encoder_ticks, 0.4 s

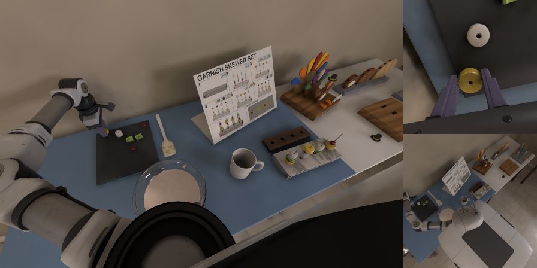R joints -54 90 97 72 88 84 75, 830 198 39, -1 1 -100, -100 4 1, 34. Torso joints 681. Base. Head -22 52. Camera 240 -28 606, 57 -23 -79, -38 -93 0
1431,3077,3149,2868,3048,3005,2897,34,681,0,0,2048,1797,2640

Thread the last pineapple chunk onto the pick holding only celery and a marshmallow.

1397,3125,3118,2991,3017,3040,2812,32,681,0,0,2048,1797,2640
